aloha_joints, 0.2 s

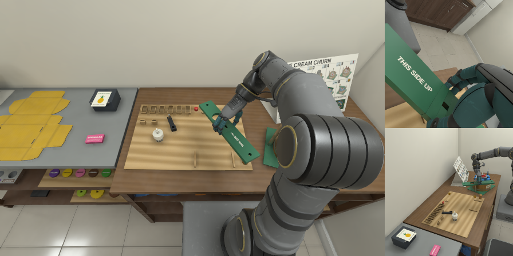R joints 3 7 -5 102 30 94 -130, 368 43 1094, 0 1 -100, -47 88 0, 48, tips 13 9 105, 20 70 106, 5 70 105. Torso joints 577. Base. Head 0 52. Camera 15 159 1542, 61 0 -79, 0 -100 0
[0.044, 0.128, -0.087, 1.784, 0.529, 1.634, -2.273, 0.60, 0.013, 0.009, 0.105, 0.020, 0.070, 0.106, 0.005, 0.070, 0.105, 0.577, 0.000, 0.000, 0.000, -0.001, 0.909]

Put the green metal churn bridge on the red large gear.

[0.100, 0.099, -0.141, 1.813, 0.565, 1.585, -2.205, 0.42, 0.015, 0.034, 0.100, 0.019, 0.057, 0.104, 0.005, 0.056, 0.102, 0.577, 0.000, 0.000, 0.000, -0.003, 0.908]
